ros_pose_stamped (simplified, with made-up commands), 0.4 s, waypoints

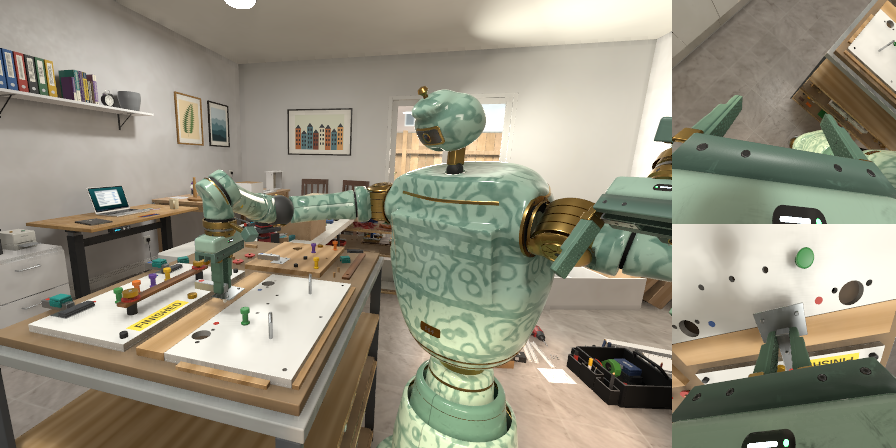R 589 -241 94, -1 -5 -100, 78 62 -3, 17. L 370 372 254, 54 -22 -81, -38 -92 -1, 110. Base. Camera 798 458 376, -58 -79 -20, -81 59 2
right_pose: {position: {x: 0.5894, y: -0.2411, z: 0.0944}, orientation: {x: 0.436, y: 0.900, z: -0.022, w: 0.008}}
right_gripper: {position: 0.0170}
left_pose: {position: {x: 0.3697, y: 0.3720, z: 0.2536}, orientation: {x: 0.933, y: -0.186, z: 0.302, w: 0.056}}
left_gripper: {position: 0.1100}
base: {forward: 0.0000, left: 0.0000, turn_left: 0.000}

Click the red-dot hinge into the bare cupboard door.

right_pose: {position: {x: 0.6587, y: -0.1777, z: 0.0865}, orientation: {x: 0.437, y: 0.899, z: -0.019, w: 0.014}}
right_gripper: {position: 0.0000}
left_pose: {position: {x: 0.3694, y: 0.3719, z: 0.2538}, orientation: {x: 0.933, y: -0.186, z: 0.302, w: 0.056}}
base: {forward: 0.0000, left: 0.0001, turn_left: 0.000}
